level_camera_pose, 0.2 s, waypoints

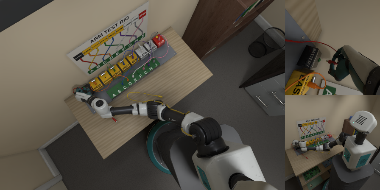R -375 987 239, -26 45 85, -96 -7 -26, 2, tips 17 35 106, 18 57 108, 6 45 63, -10 43 56, -22 42 51. Base. Camera 1096, 1 98 19, 100 -1 0
R406747310474545585404493474002t500500500i500500500m500500500r500500500l500500500 B500500500

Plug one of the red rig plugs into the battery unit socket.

R406747310474545585404493474000t501505498i501495498m500499500l501499501
